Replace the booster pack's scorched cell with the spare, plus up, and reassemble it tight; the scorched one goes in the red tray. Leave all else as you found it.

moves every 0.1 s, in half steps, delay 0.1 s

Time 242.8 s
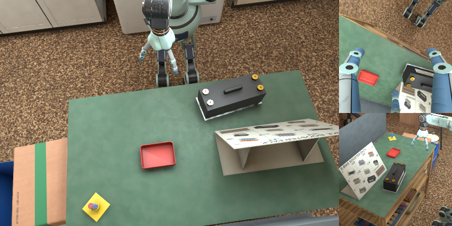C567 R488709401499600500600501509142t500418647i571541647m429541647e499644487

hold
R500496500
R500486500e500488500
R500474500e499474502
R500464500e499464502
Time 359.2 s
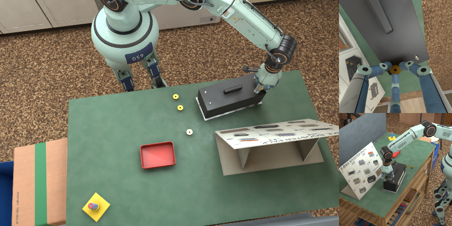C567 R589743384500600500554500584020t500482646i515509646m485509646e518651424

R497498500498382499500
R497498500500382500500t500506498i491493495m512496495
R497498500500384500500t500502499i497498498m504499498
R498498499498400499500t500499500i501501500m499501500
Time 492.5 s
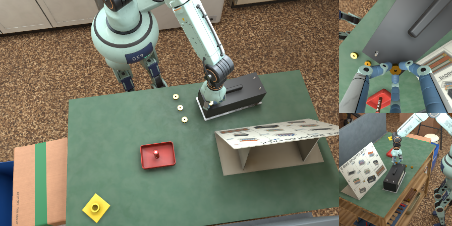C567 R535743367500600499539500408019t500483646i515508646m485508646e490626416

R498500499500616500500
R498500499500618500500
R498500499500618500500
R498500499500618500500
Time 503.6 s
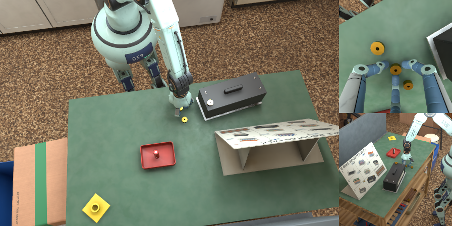C567 R505769373500600500571500430033t500475647i521512647m479512647e483630407

Rt500505500i496498500m504497500
Rt500505500i495497500m504497500
Rt500505500m504497500
Rt500505500i495497500m504498500
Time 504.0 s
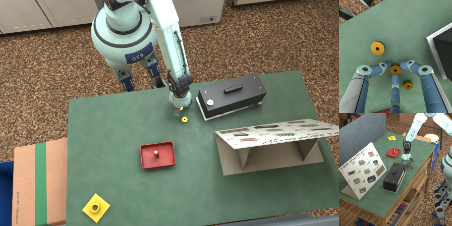C567 R505769373500600500571500430023t500481647i517510647m483509647e483629407

Rt500502499i497498499m503499499
Rt500506497i492495496m508496496
Rt500510494i487492492m513493492
Rt500511495i485492492m514492492
Ri486492492
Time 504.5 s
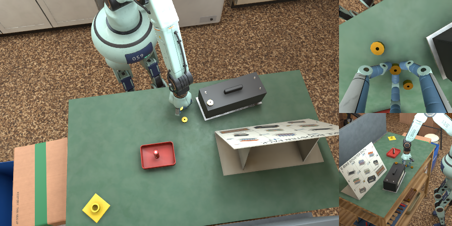C567 R505769373500600500571500430020t500482646i516509647m485509646e483630407

hold
hold
R500484500500488500500
R500466500500472500500
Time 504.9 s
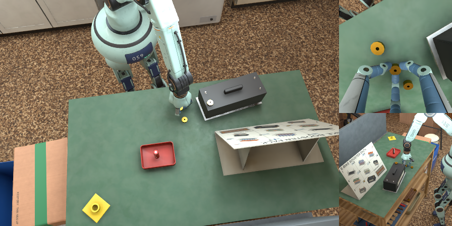C567 R505769373500600500572500431020t500482646i516509646m485509646e483630407

R500436500499450502500
R503410500499430502500
R507388500500410500500
R515386504502398501500
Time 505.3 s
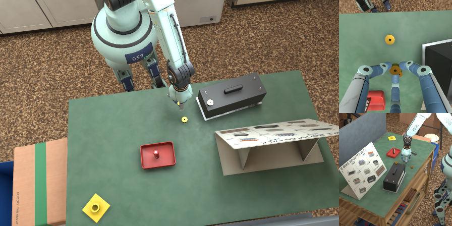C567 R505753373500600499595500468020t500482646i515509646m485509646e479621414

R540404513500390503500
R572432521499388502500
R599466528500392500500
R617486534502394501500
